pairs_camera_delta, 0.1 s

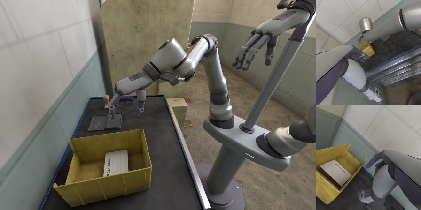R -111 30 480, -27 85 45, -86 0 -51, 39, tips 17 9 134, 26 93 135, 5 36 98, -11 31 88. L 312 -138 459, -4 82 57, 96 -12 25, 106, tips 17 12 136, 28 -115 137, 6 -116 138, -18 -116 134. Camera 1437, 4 -82 -57

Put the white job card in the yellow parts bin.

done
